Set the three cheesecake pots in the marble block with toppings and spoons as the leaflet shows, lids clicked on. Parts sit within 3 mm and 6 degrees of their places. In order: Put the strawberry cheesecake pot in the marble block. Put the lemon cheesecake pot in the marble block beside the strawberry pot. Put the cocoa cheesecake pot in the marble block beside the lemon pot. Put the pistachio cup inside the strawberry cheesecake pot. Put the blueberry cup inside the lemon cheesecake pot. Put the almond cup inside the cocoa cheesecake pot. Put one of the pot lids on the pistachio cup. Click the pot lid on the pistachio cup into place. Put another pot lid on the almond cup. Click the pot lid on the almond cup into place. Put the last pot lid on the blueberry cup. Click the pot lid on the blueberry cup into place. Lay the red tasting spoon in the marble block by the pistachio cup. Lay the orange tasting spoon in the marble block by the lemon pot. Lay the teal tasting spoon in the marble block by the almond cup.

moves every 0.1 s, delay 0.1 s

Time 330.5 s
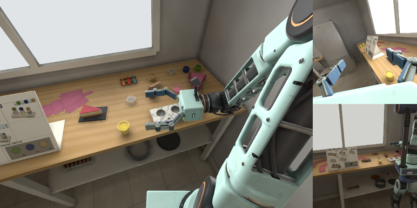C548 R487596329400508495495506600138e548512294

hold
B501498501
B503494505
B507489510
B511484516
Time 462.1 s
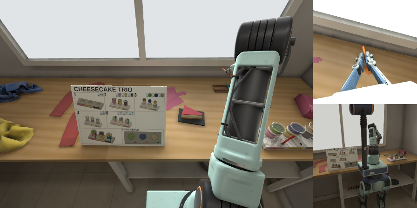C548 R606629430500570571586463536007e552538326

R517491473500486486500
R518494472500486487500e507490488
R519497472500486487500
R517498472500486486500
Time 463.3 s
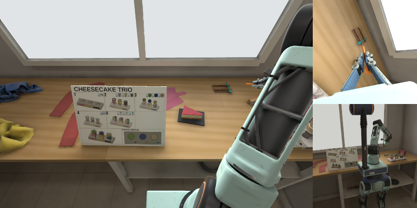C548 R629625393500570571515430569007e564527309

R519500472500486486500
R518500472500487486500
R518501471500486486500
R518501472500486486500
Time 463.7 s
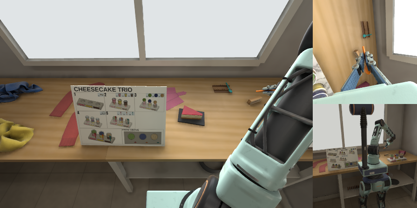C548 R637625381500570571486430570007e569526304

R519501472500487486500
R518500472499487486500e510502493
R518500471499486487500e510503494
R519501471500486486500
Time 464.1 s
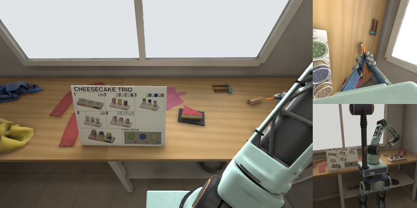C548 R645625369500571571458436564007e574527300

R519501472500487486500
R518501472500487486500
R518501472500486487500
R519501471500486486500
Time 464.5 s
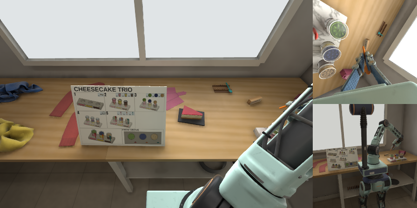C548 R653626356500571571433447553007e579528296

R518501472500487486500
R517502472500487486500
R518504472500486487500
R519507472500486486500
